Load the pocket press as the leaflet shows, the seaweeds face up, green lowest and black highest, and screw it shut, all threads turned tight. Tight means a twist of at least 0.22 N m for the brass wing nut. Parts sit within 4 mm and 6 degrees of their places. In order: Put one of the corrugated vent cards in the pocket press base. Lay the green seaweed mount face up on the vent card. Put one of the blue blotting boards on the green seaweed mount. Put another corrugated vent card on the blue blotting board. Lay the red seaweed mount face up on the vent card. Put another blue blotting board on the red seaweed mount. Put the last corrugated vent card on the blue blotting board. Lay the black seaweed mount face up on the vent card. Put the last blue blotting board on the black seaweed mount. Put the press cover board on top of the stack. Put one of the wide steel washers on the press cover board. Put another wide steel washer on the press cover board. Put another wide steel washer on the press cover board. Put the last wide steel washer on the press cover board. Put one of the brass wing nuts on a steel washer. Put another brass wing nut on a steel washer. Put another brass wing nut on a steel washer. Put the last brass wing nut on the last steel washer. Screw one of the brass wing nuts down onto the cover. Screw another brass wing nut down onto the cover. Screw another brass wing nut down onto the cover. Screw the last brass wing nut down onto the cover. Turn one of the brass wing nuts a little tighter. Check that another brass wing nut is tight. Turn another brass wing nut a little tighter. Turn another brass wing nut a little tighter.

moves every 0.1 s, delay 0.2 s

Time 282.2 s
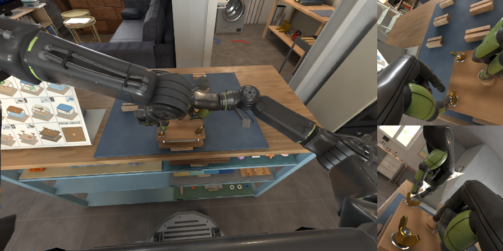C551 R495593336428570495431428496000t521544580i517551625m506544575r490540566l478539560e602587294 L478590325499600501566502425006t515469625i515438625m506456573r490460565l479461559e423520303 E496551

L499500500
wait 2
L500503498500501500500
Ri501493497 L502507496500502500500
Ri501493497 L502511497500506500500
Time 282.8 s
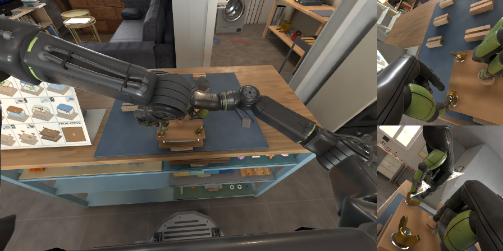C551 R495593336428570495431428496000t521544580i517551625m506544575r490540566l478539560e602587294 L478590325499600501566502425007t515469624i516437625m506456574r490460566l479461560e423520303 E496551

L500511499500513500500
L499508499500530499500e475502492
Ri501493497 L499503499500545499500e459500483
L499499499500547499500
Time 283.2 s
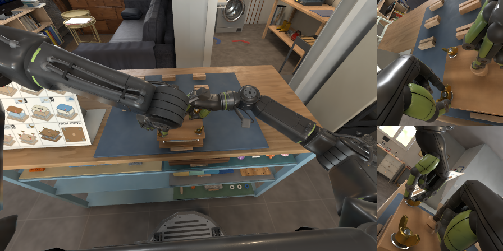C551 R495593336428570495431428496000t521544580i517551625m506544575r490540566l478539560e601587294 L479595324498600501553502415007t515469624i516437625m506456574r490460566l479461560e422522304 E496551

L499499499500542499500
L500499499500539499500e463509478
L501499500500538499500
L501499500500538499500i500502500
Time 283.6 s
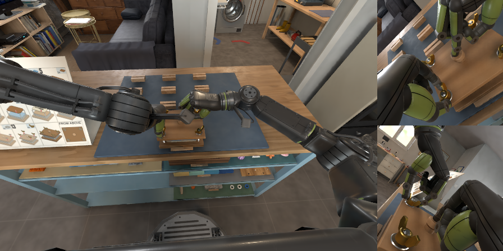C551 R495593336428570495431428496000t521544580i517550625m506544575r490540566l478539560e602587294 L479595324500600502484502401008t516469624i515436626m506456574r490460566l479461560e401525294 E496551

L501500499499538499500e478505481
L501499499499537499500t499500500i500502499
Ri501494498 L502499499500536499500i500503499
Ri501495498 L502499500501535499500
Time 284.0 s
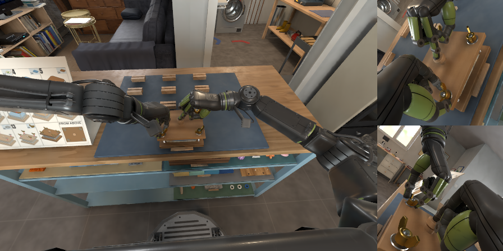C551 R495593336428570495431428496000t521544580i517550625m506544575r490540566l478539560e602587294 L478595324500600500435501424008t515469624i515436626m506456574r490460566l479461560e391527286 E496551

L502499500501534499500i500503499
L502499499500535500500e497525506
L501499499500537500500
Ri500495498 L501499498500539499500t496498499
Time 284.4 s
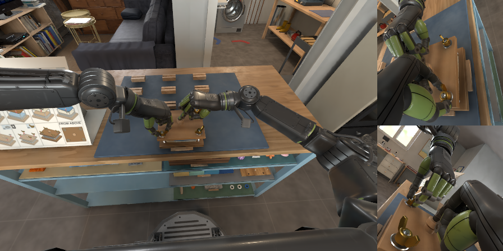C551 R495593336428570495431428496000t521544580i517550625m506544575r490540566l478539560e602587294 L479595325501600501406501465010t518471625i515436625m506456574r490460566l479461560e389533285 E496551

L502499496500540499500t493498499
L501499498500491500500t491499500i501505499
Lt486498500
Lt489496499i501510498
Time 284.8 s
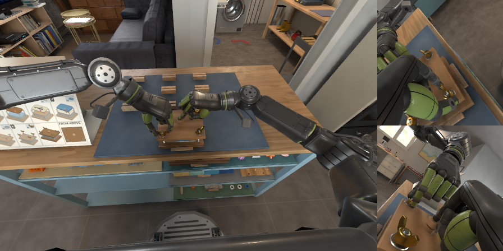C551 R495593335428570495431428496000t521544580i517550625m506544575r490540566l478539560e602587294 L479595324502600500400502505013t526472625i514432626m506456574r490460566l479461560e391541289 E496551

Lt488495499i501511498
Lt488494498i501512497
Lt493494499i501510498
L498498504501501501500t497491497i502512497m500500498r500500498l500500498
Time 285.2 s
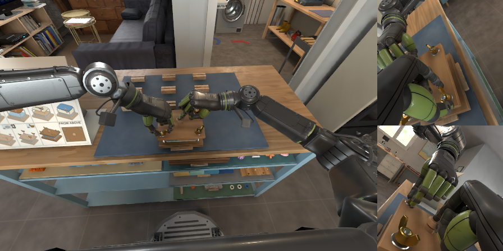C551 R495593336428570496431428496000t521544580i517551625m506544575r490540566l478539560e602587295 L479595324502600500402502483013t518472625i515433626m506456574r490460566l479461560e389538287 E496551

L498498504501506501500t498489497i502513497m500500497r500500497l501500497e502498502
L498497504501511501500t498491497i502512497m500500497
L498497504500513500500m500500497r500500497l501499497
L498497503500513500500t495492498i502513497m500500497r500500497
L498497503501513500500t494491498i502515496m500500497l500500498
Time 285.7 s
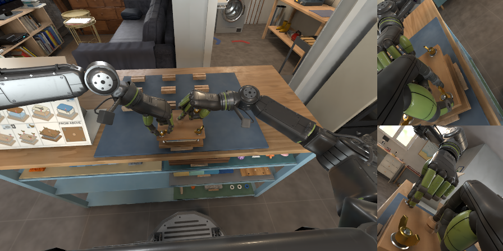C551 R495593336428570496431428496000t521544580i517551625m506544575r490540566l478539560e602587295 L479595325501600500400501490010t521469624i515432626m506456572r490460563l479461557e389538288 E496551

L498498503501512501500t493490497i502516495m500500497r500500497l500500498
Lt492492498i502515496m500500497l500500498
L499497503t491494498i502514496m500500497r500499497l500499498
Lm500500497l500499498
